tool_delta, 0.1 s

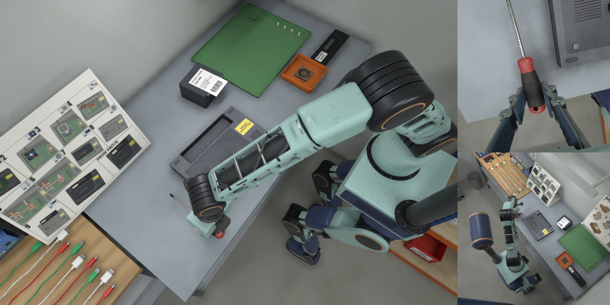R -42 829 183, 0 100 0, 61 0 79, 32. Base. Camera 884, 0 89 45, 100 0 0

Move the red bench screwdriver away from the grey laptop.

R532472484500500498468 B500500500
